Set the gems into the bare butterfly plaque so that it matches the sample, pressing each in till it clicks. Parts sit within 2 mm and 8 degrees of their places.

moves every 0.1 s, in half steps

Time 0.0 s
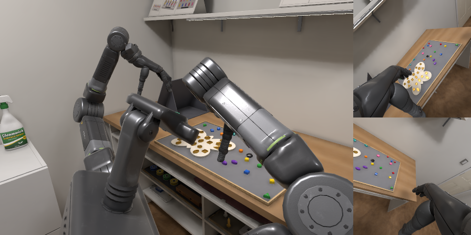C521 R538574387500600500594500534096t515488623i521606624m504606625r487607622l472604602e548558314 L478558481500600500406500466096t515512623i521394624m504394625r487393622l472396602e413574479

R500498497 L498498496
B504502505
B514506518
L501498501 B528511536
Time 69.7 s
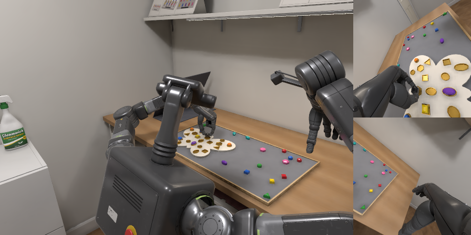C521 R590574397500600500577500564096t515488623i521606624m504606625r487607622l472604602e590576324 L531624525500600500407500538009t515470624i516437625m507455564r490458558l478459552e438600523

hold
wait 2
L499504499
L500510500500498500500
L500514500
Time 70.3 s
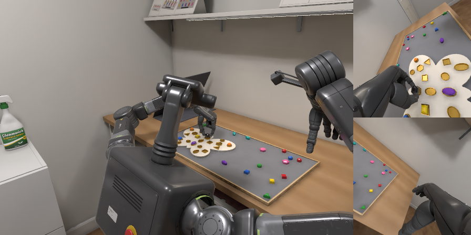C521 R590574397500600500577500564096t515488623i521606624m504606625r487607622l472604602e590576324 L531624525500600500407500538009t515470624i516437625m507455564r490458558l478459552e438600523

L499512499
L497510497t502492498i501506498r500499499
L499506499
L499504499t501493499
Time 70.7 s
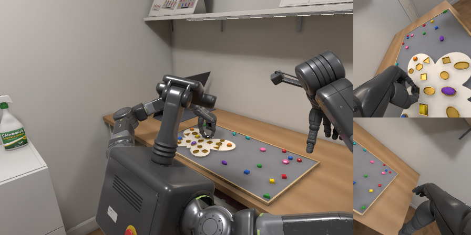C521 R590574397500600500577500564096t515488623i521606624m504606625r487607622l472604602e590576324 L531627525500600500407500537009t515470624i516437625m507455564r490458557l478459552e437601522

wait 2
L499500499t501496499i500503499
L499498499t500500499i500500501
L499496499t500501500i500499500
L499492499t500502500i500499500
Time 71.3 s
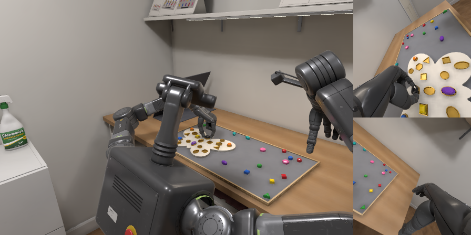C521 R590574397500600500577500564096t515488623i521606624m504606625r487607622l472604602e590576324 L531627525500600500407500537012t515472624i515436625m507455564r490458557l478459552e437601523

L499486499t500502500i500498499
L496480499t500503500i500497500
L482478505t500504500i500495500m500500502r500500502l500500502
L469480509m500501506r500501504l501502503
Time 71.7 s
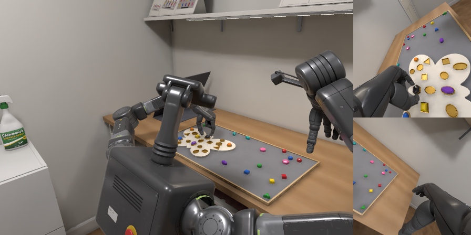C521 R590574397500600500577500564096t515488623i521606624m504606625r487607622l472604602e590576324 L529623525500600500407500537017t515475624i515432625m507455565r490458558l478459553e437600522

L468488511m499501507l500501503
L476498508m499501506
L486508503r500500502l500500502
L493512502i499499500m500500502
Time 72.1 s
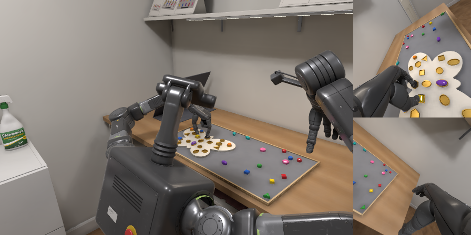C521 R590574397500600500577500564096t515488623i521606624m504606625r487607622l472604602e590576324 L525624527500600500407500537018t515476624i516430625m506457572r490459562l478460556e433601522

L497508500m500500502r500500502l500500502
Lr500500502
L500506500l500500502
Lt501501501r500500502
Lr500501501
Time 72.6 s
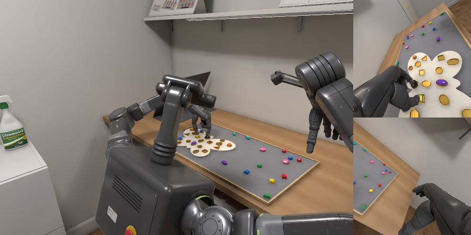C521 R590574397500600500577500564096t515488623i521606624m504606625r487607622l472604602e590576324 L525624527500600500407500537018t515476624i515430625m506457574r490459565l478460559e433601522

L500502500t501503501i500497501r500501501l501501501
L499494499r500501501
L503482497t500504500
L510466493e516482501
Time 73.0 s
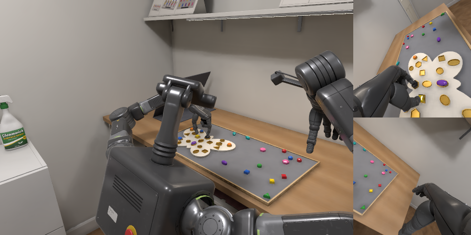C521 R590574397500600500577500564096t515488623i521606624m504606625r487607622l472604602e590577324 L525622527500600500407500537023t515480625i515427626m506457574r490460566l479461560e434601522

L529458484t500500499
L553460470t500499500i500501500
L581474458500502500500
L598486450
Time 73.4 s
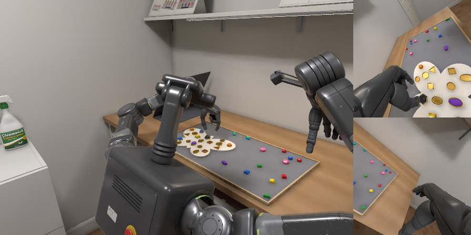C521 R590574397500600500577500564096t515488623i521606624m504606625r487607622l472604602e590576324 L535616522500600500407500537022t515479625i515427626m506457574r490460566l479461560e443597523

L608494445500504500500e598480496
L610496442
L610496442
L609496444501502499500
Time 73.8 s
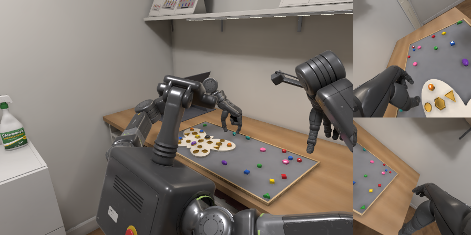C521 R590574397500600500577500564096t515488623i521606624m504606625r487607622l472604602e590577324 L559615510499600499408499539022t515479625i515427626m506457574r490460566l479461560e463593521

L609498444
L609498444500502497500e608484459
L610498442500502497500e609482449
L609496444501504499500
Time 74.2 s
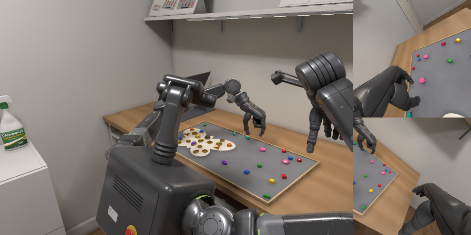C521 R590574397500600500577500564096t515488623i521606624m504606625r487607622l472604602e590576324 L582615500500600499409500541022t515479625i515427626m506457574r490460566l479461560e484590514

L609502444
L609508446
L596516451500502497500
L574528463
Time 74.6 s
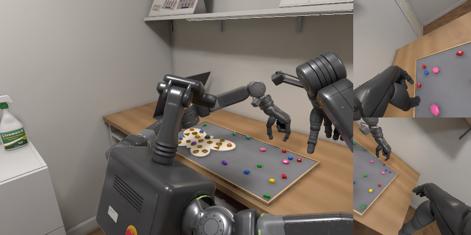C521 R591574396500600500577500564096t515488623i521606624m504606625r487607622l472604602e590576324 L602618489499600499410500543022t515479625i515427626m506457574r490460566l479461560e505589499

L546534478
L521534490
L506524497
hold
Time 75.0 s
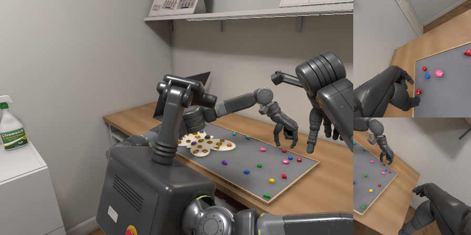C521 R590574397500600500577500564096t515488623i521606624m504606625r487607622l472604602e590576324 L607624487500600499410500543022t515479625i515427626m506457574r490460566l479461560e511593493

hold
L496496499500502500500
hold
hold
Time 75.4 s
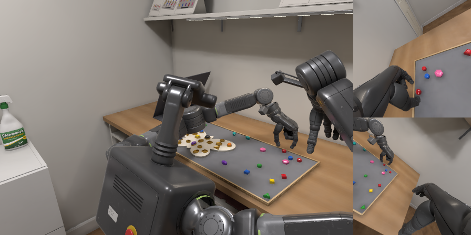C521 R590574397500600500577500564096t515488623i521606624m504606625r487607622l472604602e590576324 L607624487500600500410500543022t515479625i515427626m506457574r490460566l479461560e511593493

L496512502501498499500t500497500i500505500
L494526500t500491500i500510500e495510511
L494530500t500493500i500505500
L496520502t500493499i500507498m500500499r500500499l500500499
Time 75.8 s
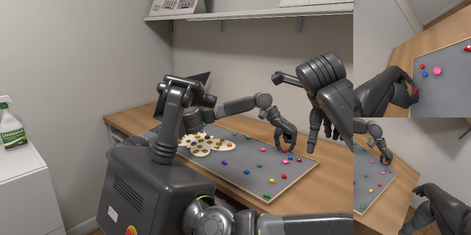C521 R591574397500600500577500564096t515488623i521606624m504606625r487607622l472604602e590576324 L607628487500600500410500543011t515472625i515435626m506457574r490460566l479461560e510594495

L496512502t500498500i500505500m500499500r499500500l500499500
L496506499t499496500i500504500l500499500
Lm500500501r500500501l500500501
Lt500497499i501504499l500501500
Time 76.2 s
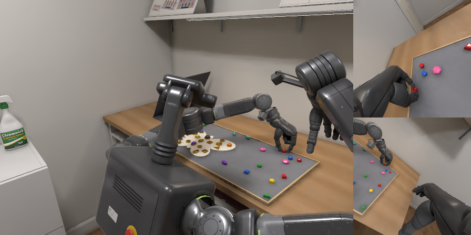C521 R590574397500600500577500564096t515488623i521606624m504606625r487607622l472604602e590576324 L607629487501600500409501543007t515469625i515438626m506456574r490460566l478461560e510595496

Lt501495498i501507498m500500497r500500498l500500498
Lm500500497r500500497l501500497
Lm500500497r500500497
L494498500t500494499i501508498m500500497r500500497l501499497
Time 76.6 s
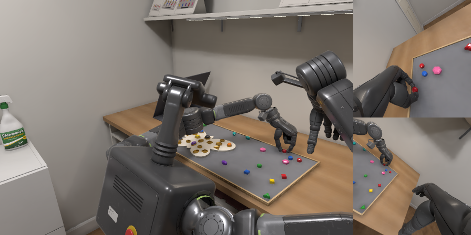C521 R591574397500600500577500564096t515488623i521606624m504606625r487607622l472604602e590576324 L607629487501600500409501542006t515468624i515439626m506456572r490460564l479461557e510595496

L494488500i501509498m500500497r500500497
L493470502m500500497r500500497l500500498
L490452502500498500500t501492498i501507498m500500497r500499497l500500498
L472444506500494500500t501492498m500500497l500500498
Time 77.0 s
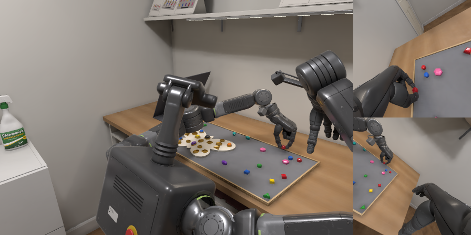C521 R591574397500600500577500564096t515488623i521606624m504606625r487607622l472604602e590576324 L606624488500600500409500542006t515469624i516441626m506456567r490460559l479460554e510593495

L444442516500492500500t501493498i501505498m500500497l500499498
L416450528500490500500t501494498m500500499r500499499l500499499e424476566
L393468534500490500500t501493498i501506498e401484577
L382486537500490500500t501492498i501507498e392496576
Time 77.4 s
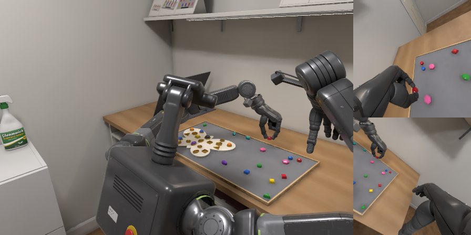C521 R590574397500600500577500564096t515488623i521606624m504606625r487607622l472604602e590576324 L589616493501600501407500536006t515469624i516441625m506456566r490459558l478459553e496588506

L378496538499490501500m500500499e386506568
L379498537499488501500r499499499e387508555
L379498537499488501500e388510545
L378500538499490501500e385512537
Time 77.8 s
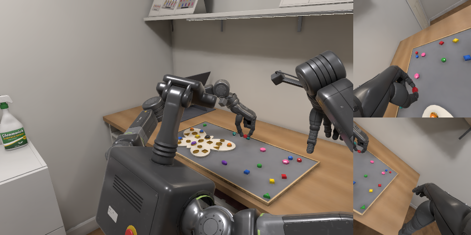C521 R590574397500600500577500564096t515488623i521606624m504606625r487607622l472604602e590576324 L566615500501600501404501528006t515468624i516440625m506456565r490458558l478459553e472589518

L378500538499490501500
L378498538499490501500
L378498538499488501500
L381498538499490501500
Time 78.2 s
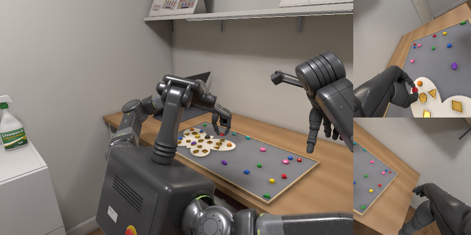C521 R590574397500600500577500564096t515488623i521606624m504606625r487607622l472604602e590576324 L542615507501600500402501521006t515468624i516440625m506456565r489458558l478459553e449592522

L381498538499490501500
L381500538500490503500e386516486
L381504538500488503500
L392512532500490500500
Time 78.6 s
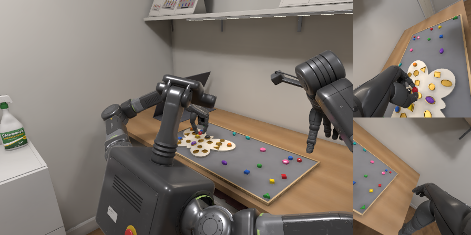C521 R590574397500600500577500564096t515488623i521606624m504606625r487607622l472604602e590576324 L522616514500600500401500514006t515468624i516440625m506456565r489458558l478459553e426596520

L410524528500492500500
L438532518499494501500
L465534511
L484526502
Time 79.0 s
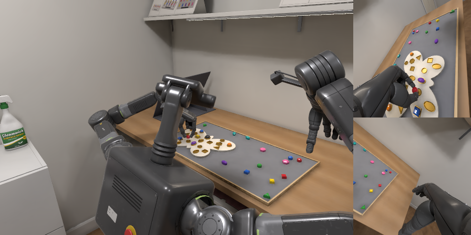C521 R590574397500600500577500564096t515488623i521606624m504606625r487607622l472604602e590576324 L508623518500600500401500510006t515468624i516440625m506456565r489458558l478459553e413601515

L496514499
L499502499
hold
L499496499500498500500
hold
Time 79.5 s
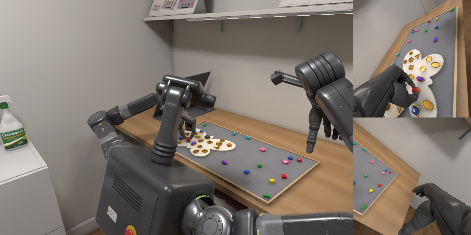C521 R590574397500600500577500564096t515488623i521606624m504606625r487607622l472604602e590576324 L508624518500600500400500510006t515468624i516440625m506456565r489458558l478459553e412602514

hold
L503500500
L504502501503500500500
L503506503
